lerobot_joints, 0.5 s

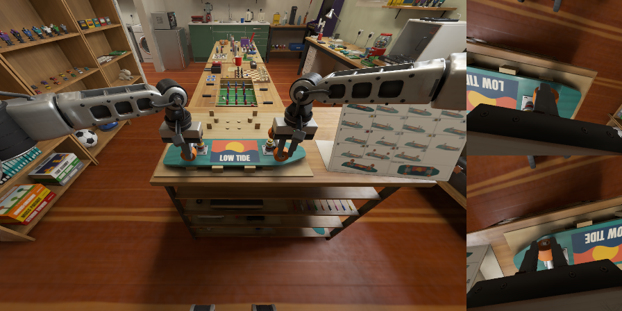R joints 105 34 -116 90 -77 72 -129, 490 -172 116, 1 0 -100, 1 100 0, 24. L joints 87 33 -93 88 -93 85 -127, 494 150 101, 1 1 -100, 2 100 1, 0. Torso joints 457. Base. Head 0 45. Camera 121 0 472, 71 0 -71, 0 -100 0
{"right_j1.pos": 104.7, "right_j2.pos": 34.2, "right_j3.pos": -116.3, "right_j4.pos": 90.0, "right_j5.pos": -77.4, "right_j6.pos": 72.1, "right_j7.pos": -128.5, "right_grip.pos": 22, "left_j1.pos": 86.9, "left_j2.pos": 33.5, "left_j3.pos": -93.2, "left_j4.pos": 87.7, "left_j5.pos": -92.9, "left_j6.pos": 85.0, "left_j7.pos": -126.5, "left_grip.pos": 0, "t1.pos": 456.9, "forward.pos": 0.0, "left.pos": 0.0, "turn_left.pos": 0.0, "pan.pos": -0.1, "tilt.pos": 45.0}

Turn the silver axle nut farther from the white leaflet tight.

{"right_j1.pos": 104.7, "right_j2.pos": 34.2, "right_j3.pos": -116.3, "right_j4.pos": 90.0, "right_j5.pos": -77.3, "right_j6.pos": 72.1, "right_j7.pos": -128.5, "right_grip.pos": 22, "left_j1.pos": 88.2, "left_j2.pos": 35.0, "left_j3.pos": -92.5, "left_j4.pos": 88.2, "left_j5.pos": -91.5, "left_j6.pos": 86.7, "left_j7.pos": -127.7, "left_grip.pos": 22, "t1.pos": 456.9, "forward.pos": 0.0, "left.pos": 0.0, "turn_left.pos": 0.0, "pan.pos": -0.2, "tilt.pos": 44.9}
